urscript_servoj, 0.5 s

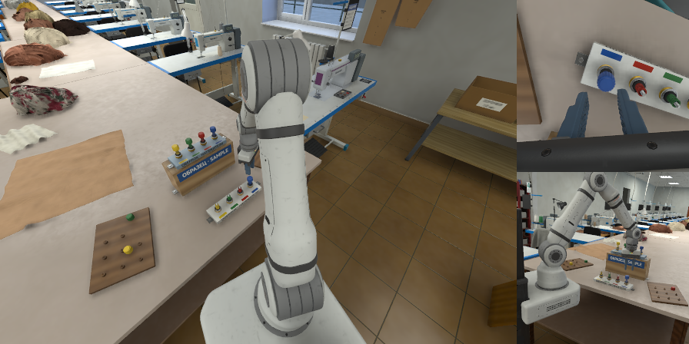R joints 15 25 113 0 41 123, 524 -121 138, 0 0 -100, -68 74 0, 32. Torso joints 488. Base. Camera -5 113 730, 61 -32 -73, -46 -89 0
servoj([0.2552, 0.4427, 1.9746, -0.0013, 0.7242, 2.1436])
rq_move(180)
set_torso([0.488])
set_base([0.000, 0.000, 0.0000])

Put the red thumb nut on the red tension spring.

servoj([0.3167, 0.3531, 1.7570, -0.0006, 1.0339, 1.5858])
